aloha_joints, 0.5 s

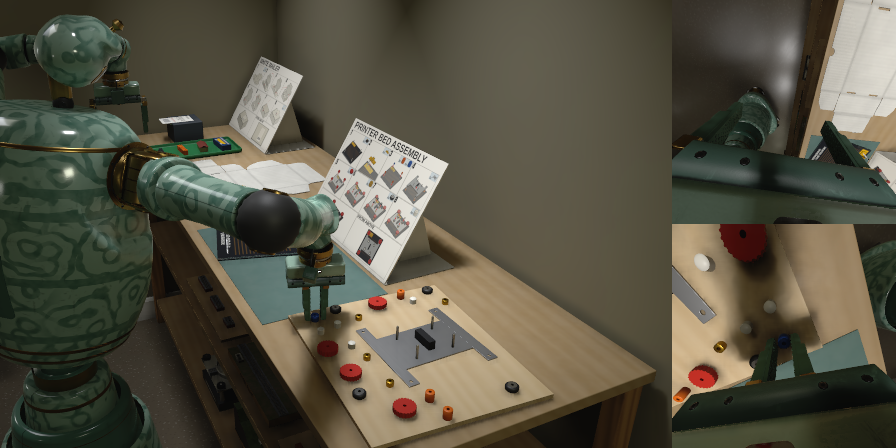R joints 81 110 -93 134 -124 81 -39, 268 -454 25, 0 1 -100, -66 76 0, 20. L joints 142 55 -118 108 148 -109 135, 463 286 239, 0 0 -100, 78 -62 0, 110. Torso joints 259. Base. Camera -659 -1074 720, 78 48 -41, 53 -85 1
[2.485, 0.951, -2.066, 1.892, 2.591, -1.900, 2.348, 1.00, 1.408, 1.916, -1.630, 2.332, -2.163, 1.420, -0.675, 0.18, 0.259, 0.000, 0.000, 0.000]

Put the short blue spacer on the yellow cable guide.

[2.485, 0.952, -2.066, 1.892, 2.591, -1.900, 2.348, 1.00, 1.414, 1.940, -1.534, 2.356, -2.125, 1.514, -0.722, 0.00, 0.259, 0.000, 0.000, 0.000]
